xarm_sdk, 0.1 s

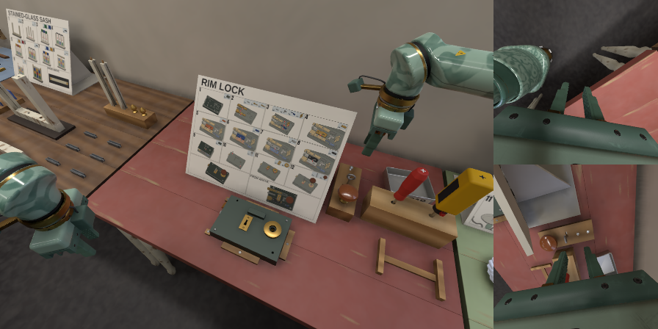R 576 -303 177, 2 1 -100, 90 -43 1, 32. L 363 333 95, 1 0 -100, 97 24 1, 28. Base. Head 0 48. Camera 163 0 567, 67 0 -74, 0 -100 0
right.set_servo_cartesian([576.3, -303.4, 177.3, 179.5, -1.0, 64.4])
right.set_gripper_position(246)
left.set_servo_cartesian([362.9, 333.3, 95.3, 179.7, 0.0, 104.1])
left.set_gripper_position(216)
base.move(0.0, 0.0, 0.0)
head.move(0.0, 48.0)

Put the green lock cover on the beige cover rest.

right.set_servo_cartesian([532.4, -285.5, 192.6, 180.0, -0.9, 64.3])
left.set_servo_cartesian([362.9, 333.4, 95.4, 179.7, 0.0, 104.1])
